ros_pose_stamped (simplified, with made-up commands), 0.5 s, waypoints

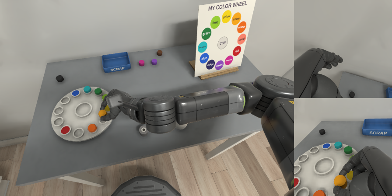R 381 118 50, -10 70 -71, 99 16 1, 10, tips 15 30 124, 16 64 124, 7 45 63, -10 42 56, -22 42 51. L 456 375 298, 45 -55 -70, -77 -64 0, 96, tips 15 12 123, 21 -106 124, 4 -106 125, -13 -107 122, -28 -104 102. Base. Camera 150 -3 457, 57 -5 -82, -7 -100 1
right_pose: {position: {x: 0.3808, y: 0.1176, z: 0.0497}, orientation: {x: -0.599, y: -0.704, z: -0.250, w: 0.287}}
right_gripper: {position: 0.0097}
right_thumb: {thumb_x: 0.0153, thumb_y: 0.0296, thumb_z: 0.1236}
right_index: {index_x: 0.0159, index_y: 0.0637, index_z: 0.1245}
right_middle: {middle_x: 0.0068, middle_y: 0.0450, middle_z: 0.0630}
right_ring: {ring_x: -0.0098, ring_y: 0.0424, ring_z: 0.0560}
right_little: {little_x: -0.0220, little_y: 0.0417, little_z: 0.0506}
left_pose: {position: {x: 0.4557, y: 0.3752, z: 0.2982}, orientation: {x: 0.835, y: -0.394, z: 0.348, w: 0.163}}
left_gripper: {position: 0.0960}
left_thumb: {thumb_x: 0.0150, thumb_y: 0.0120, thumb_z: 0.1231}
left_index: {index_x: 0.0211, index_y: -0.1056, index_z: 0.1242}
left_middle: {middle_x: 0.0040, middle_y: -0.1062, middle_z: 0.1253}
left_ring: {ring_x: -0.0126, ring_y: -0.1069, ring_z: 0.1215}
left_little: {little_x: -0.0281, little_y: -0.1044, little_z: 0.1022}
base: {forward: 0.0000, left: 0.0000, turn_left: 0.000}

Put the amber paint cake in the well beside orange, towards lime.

right_pose: {position: {x: 0.3756, y: 0.1194, z: 0.0433}, orientation: {x: -0.593, y: -0.709, z: -0.247, w: 0.291}}
right_gripper: {position: 0.0000}
right_thumb: {thumb_x: 0.0173, thumb_y: 0.0416, thumb_z: 0.1206}
right_index: {index_x: 0.0172, index_y: 0.0534, index_z: 0.1213}
right_middle: {middle_x: 0.0068, middle_y: 0.0451, middle_z: 0.0629}
right_ring: {ring_x: -0.0108, ring_y: 0.0434, ring_z: 0.0560}
right_little: {little_x: -0.0215, little_y: 0.0413, little_z: 0.0509}
left_pose: {position: {x: 0.4558, y: 0.3749, z: 0.2983}, orientation: {x: 0.835, y: -0.394, z: 0.348, w: 0.163}}
